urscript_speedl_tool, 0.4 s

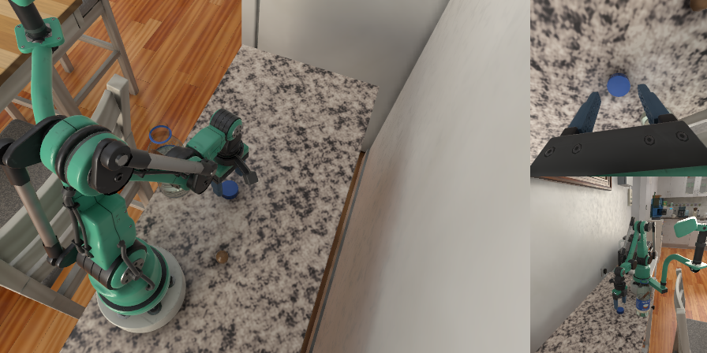R -35 663 364, 0 100 0, -65 0 -76, 52. Camera 1534, 5 87 49, 100 -6 0

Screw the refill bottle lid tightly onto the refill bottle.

speedl(in_tool([0.000, 0.000, 0.015, 0.00, 0.00, 0.00]), a=5)
rq_move(81)
